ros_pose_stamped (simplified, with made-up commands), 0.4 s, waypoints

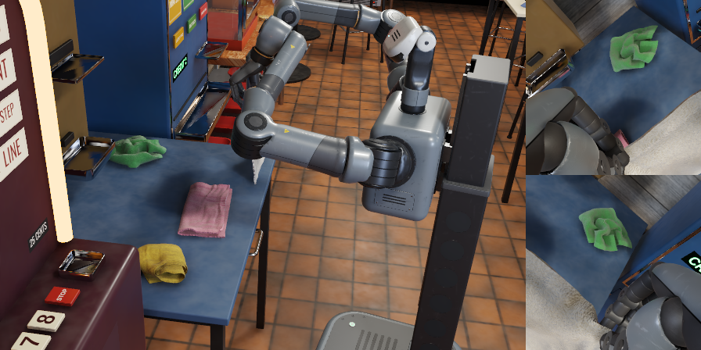R 537 -231 1014, -19 -4 -98, 96 21 -20, 0, tips 17 42 122, 24 58 125, 6 55 124, -13 50 121. L 497 -21 1024, -20 -5 -98, -95 -23 20, 0, tips 14 -43 123, 24 -48 124, 6 -51 125, -13 -48 121. Base. Camera -99 1521 1705, 29 -83 -48, -94 -35 3
right_pose: {position: {x: 0.5373, y: -0.2312, z: 1.0136}, orientation: {x: -0.622, y: -0.777, z: 0.077, w: 0.063}}
right_gripper: {position: 0.0000}
right_thumb: {thumb_x: 0.0173, thumb_y: 0.0419, thumb_z: 0.1218}
right_index: {index_x: 0.0245, index_y: 0.0581, index_z: 0.1252}
right_middle: {middle_x: 0.0056, middle_y: 0.0550, middle_z: 0.1244}
right_ring: {ring_x: -0.0128, ring_y: 0.0501, ring_z: 0.1208}
left_pose: {position: {x: 0.4974, y: -0.0212, z: 1.0235}, orientation: {x: 0.783, y: -0.613, z: -0.063, w: 0.081}}
left_gripper: {position: 0.0000}
left_thumb: {thumb_x: 0.0142, thumb_y: -0.0433, thumb_z: 0.1230}
left_index: {index_x: 0.0235, index_y: -0.0477, index_z: 0.1238}
left_middle: {middle_x: 0.0056, middle_y: -0.0505, middle_z: 0.1251}
left_ring: {ring_x: -0.0126, ring_y: -0.0477, ring_z: 0.1210}
base: {forward: 0.0000, left: 0.0000, turn_left: 0.000}

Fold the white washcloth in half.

right_pose: {position: {x: 0.5334, y: -0.2322, z: 1.0174}, orientation: {x: -0.620, y: -0.778, z: 0.080, w: 0.064}}
right_thumb: {thumb_x: 0.0212, thumb_y: 0.0691, thumb_z: 0.1077}
right_index: {index_x: 0.0226, index_y: 0.0382, index_z: 0.1167}
right_middle: {middle_x: 0.0056, middle_y: 0.0454, middle_z: 0.1196}
right_ring: {ring_x: -0.0129, ring_y: 0.0500, ring_z: 0.1208}
left_pose: {position: {x: 0.4934, y: -0.0224, z: 1.0275}, orientation: {x: 0.783, y: -0.613, z: -0.064, w: 0.082}}
left_thumb: {thumb_x: 0.0213, thumb_y: -0.0747, thumb_z: 0.1065}
left_index: {index_x: 0.0219, index_y: -0.0313, index_z: 0.1153}
left_middle: {middle_x: 0.0056, middle_y: -0.0394, middle_z: 0.1193}
left_ring: {ring_x: -0.0131, ring_y: -0.0479, ring_z: 0.1213}
